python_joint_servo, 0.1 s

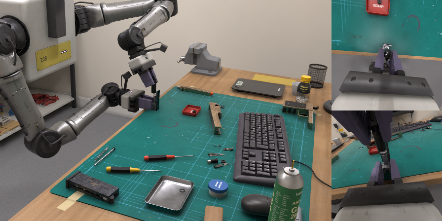R joints 13 -7 -65 102 -74 -74 66, 427 110 22, 100 -9 0, -9 -100 0, 20. L joints 105 36 -111 137 59 -77 101, 423 111 105, 50 -4 -87, -9 -100 -1, 16. Torso joints 331. Base. Camera 919 -1139 554, -30 87 -38, 94 34 5
right.servo_j([0.221, -0.120, -1.126, 1.781, -1.292, -1.299, 1.149])
right.gripper.move(0.020)
left.servo_j([1.840, 0.625, -1.942, 2.386, 1.031, -1.344, 1.771])
left.gripper.move(0.016)
torso.move(0.331)
base.move(0.000, 0.000, 0.000)

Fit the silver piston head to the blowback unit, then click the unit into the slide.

right.gripper.move(0.009)
left.servo_j([1.832, 0.624, -1.945, 2.373, 1.023, -1.338, 1.764])
left.gripper.move(0.007)
